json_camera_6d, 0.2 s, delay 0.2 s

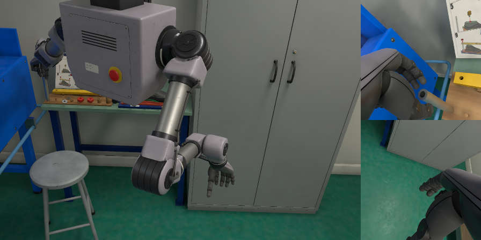R 128 257 1228, -10 97 24, 42 -18 89, 96, tips 15 -12 123, 26 105 124, 5 106 125, -16 106 122, -40 102 103. L -757 -248 1815, -4 86 51, 70 39 -60, 35, tips 15 -22 124, 23 -72 125, 5 -72 125, -11 -40 66, -27 -38 60. Base. Camera 1691, 4 -86 -51
{"right": {"position": [0.128, 0.257, 1.228], "rotation": [-0.903, -0.194, 0.384, 0.417, -0.176, 0.892], "gripper": 0.096, "thumb": [0.015, -0.012, 0.123], "index": [0.026, 0.105, 0.124], "middle": [0.005, 0.106, 0.125], "ring": [-0.016, 0.106, 0.122], "little": [-0.040, 0.102, 0.103]}, "left": {"position": [-0.757, -0.248, 1.815], "rotation": [0.712, -0.334, 0.617, 0.701, 0.388, -0.598], "gripper": 0.035, "thumb": [0.015, -0.022, 0.124], "index": [0.023, -0.072, 0.125], "middle": [0.005, -0.072, 0.125], "ring": [-0.011, -0.040, 0.066], "little": [-0.027, -0.038, 0.060]}, "base": [0.000, 0.000, 0.000]}

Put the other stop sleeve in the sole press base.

{"right": {"position": [0.128, 0.257, 1.228], "rotation": [-0.903, -0.194, 0.384, 0.417, -0.176, 0.892], "gripper": 0.096, "thumb": [0.015, -0.012, 0.123], "index": [0.026, 0.105, 0.124], "middle": [0.005, 0.106, 0.125], "ring": [-0.016, 0.106, 0.122], "little": [-0.040, 0.102, 0.103]}, "left": {"position": [-0.757, -0.238, 1.821], "rotation": [0.712, -0.333, 0.619, 0.701, 0.390, -0.597], "gripper": 0.035, "thumb": [0.015, -0.021, 0.124], "index": [0.022, -0.072, 0.125], "middle": [0.005, -0.072, 0.125], "ring": [-0.011, -0.040, 0.066], "little": [-0.027, -0.037, 0.059]}, "base": [0.000, 0.000, 0.000]}
